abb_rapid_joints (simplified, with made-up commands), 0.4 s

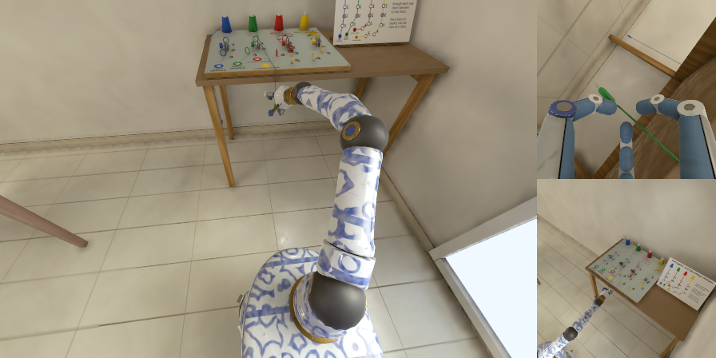R joints 26 53 43 65 -19 16 -17, 845 19 656, 81 27 -52, 50 16 85, 30, tips 0 -23 133, 20 11 133, -20 11 133. Torso joints 107. Base. Head -6 51. Camera 15 142 1125, 62 -7 -78, -11 -99 0
MoveAbsJ [26.1,53.2,42.8,64.5,-18.8,16.4,-17.2], v10, fine, tool0;
g_MoveTo 29.9;
Set_thumb [0.0,-23.2,132.6];
Set_index [20.1,11.3,132.7];
Set_middle [-19.7,11.0,132.9];
Set_torso [106.9];
Set_base [0.0,0.0,0.0];
Set_head [-6.5,51.4];

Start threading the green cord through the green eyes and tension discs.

MoveAbsJ [24.9,54.1,42.6,61.5,-18.9,18.1,-17.3], v30, fine, tool0;
g_MoveTo 30.2;
Set_thumb [0.0,-23.1,132.7];
Set_index [20.0,12.0,133.2];
Set_middle [-20.0,11.1,133.0];
Set_base [0.1,0.2,0.0];
Set_head [-6.4,51.4];
